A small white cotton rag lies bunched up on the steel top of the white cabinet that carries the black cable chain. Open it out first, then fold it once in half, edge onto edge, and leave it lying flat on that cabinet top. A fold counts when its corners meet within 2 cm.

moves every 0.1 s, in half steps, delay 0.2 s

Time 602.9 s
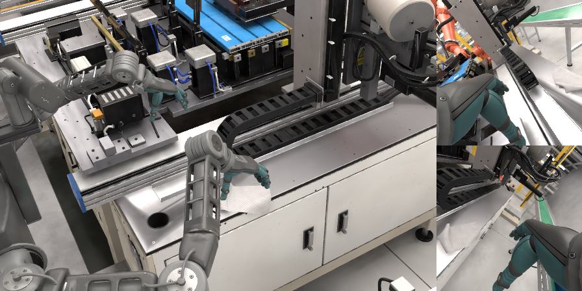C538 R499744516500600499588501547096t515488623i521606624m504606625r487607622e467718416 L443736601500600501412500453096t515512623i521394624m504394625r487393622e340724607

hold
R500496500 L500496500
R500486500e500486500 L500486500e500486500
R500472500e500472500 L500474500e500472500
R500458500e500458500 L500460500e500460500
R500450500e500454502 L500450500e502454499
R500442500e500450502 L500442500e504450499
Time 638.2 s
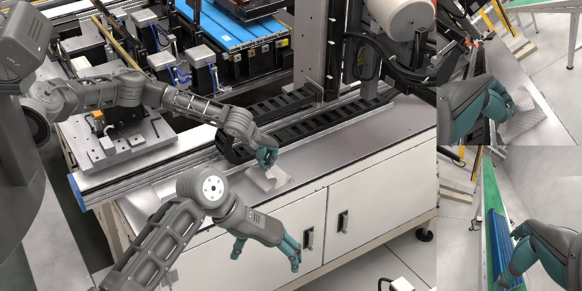C538 R508706425499600499599501488096t515488623i521606624m504606625r487607622e425679361 L522782583489599494415487449000t516459623i521445625m504448624r487452622e421708591

L526536520497500503500t501489496i500510496m501503499
L514522511t500494498i500506498m501500500r500496500
L507508506t499503501i500498500m500494501r500489501
L503502505502500499500t499507501i500495500m500492501r501492499
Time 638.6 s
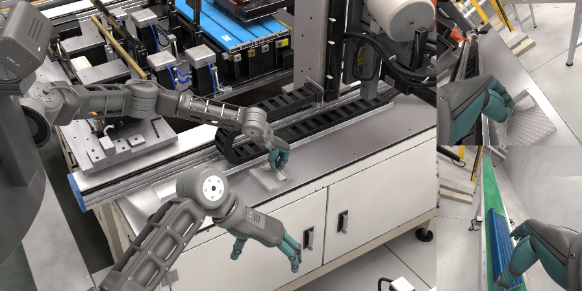C538 R508706425499600499599501488096t515488623i521606624m504606625r487607622e425679361 L529790588485598491416482449000t516459623i521445625m504448624r487452622e429711582

L505500505503500497500t499511502i500491500m500489501r501492499
L507500506t499509501i500493500m500493500r500492500
L509498506503500497500t500508500i500493500m500493500r499490501
L513496507503500495500t500504500
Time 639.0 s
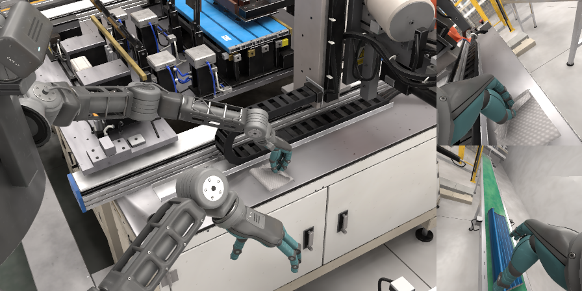C538 R508706425499600499599501488096t515488623i521606624m504606625r487607622e425679361 L530790589486599492415484449013t515467624i521439625m504438626r488441621e429711581

L516494510506500493500t500505500i500495500m500495500r500494500
L522492513507500489500
L524484514507500487500t500503500
L515468508507500487500
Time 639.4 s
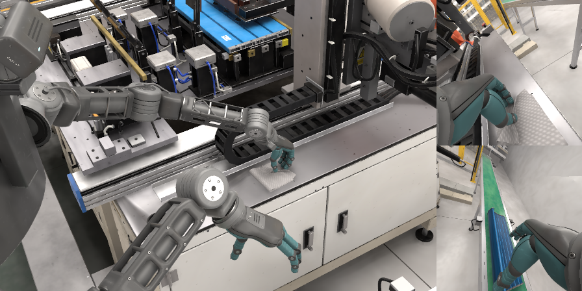C538 R508706425499600499599501488096t515488623i521606624m504606625r487607622e425679361 L534789591491599495415490449027t515474625i521432625m504432625r488431622e430711580

L500458500507500489500
L484464490506500493500
L466476480503500495500
L447484465
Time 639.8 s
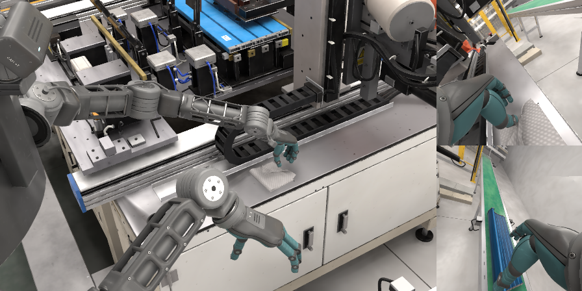C538 R508706425499600500599501488096t515488623i521606624m504606625r487607622e425679361 L535783592498600499414498448029t515476624i521431625m504431625r488430622e426709585

L439488463
L451492470
L470496481
hold
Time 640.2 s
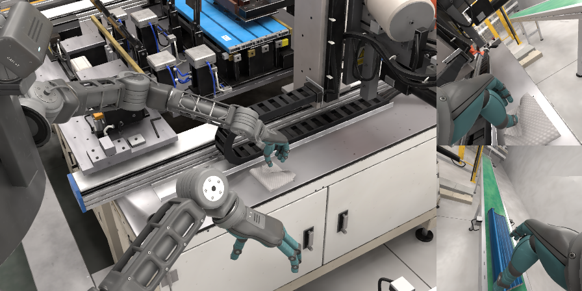C538 R508706425499600500599501488096t515488623i521606624m504606625r487607622e425679361 L525780586500600501414501448029t515476624i521431625m504431625r488430622e418707594

L495500497
hold
hold
hold
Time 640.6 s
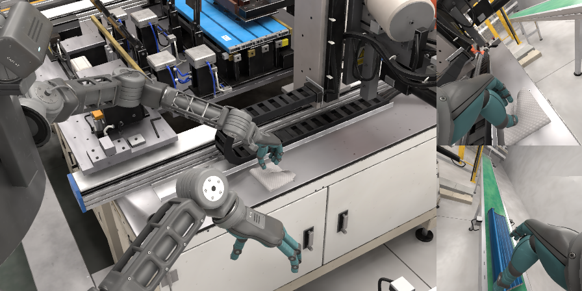C538 R508706425499600500599501488096t515488623i521606624m504606625r487607622e425679361 L522779584500600500414500448029t515476624i521431625m504431625r488430622e416707595

L485512484e497496503
L470526468
L463538463
L472542471
L483540484
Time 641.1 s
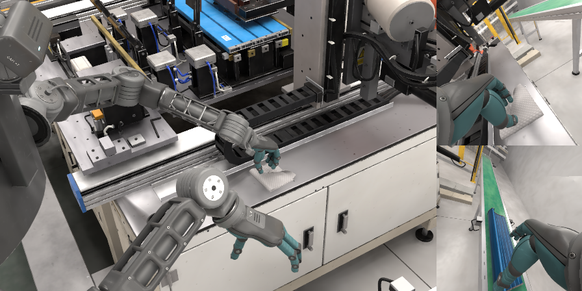C538 R508706425499600500599501488096t515488623i521606624m504606625r487607622e425679361 L518784579500600500414500448029t515476624i521431625m504431625r488430622e415707596

L492536492
L495524497
L495510497
L493500496
